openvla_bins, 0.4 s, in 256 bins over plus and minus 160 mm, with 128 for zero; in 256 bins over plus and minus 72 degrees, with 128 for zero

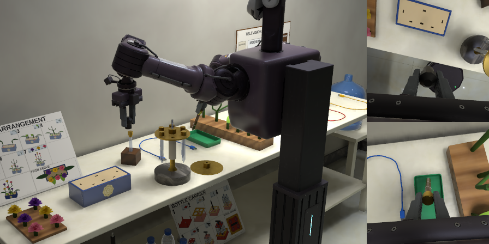R 83 -59 2492, -28 74 61, 76 -22 62, 21. L -202 0 1842, 0 94 34, 63 -26 73, 31. Base. Camera 967, 0 -94 -35

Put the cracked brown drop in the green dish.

135 159 129 128 127 128 40 128 128 128 128 128 128 48 128 128 128
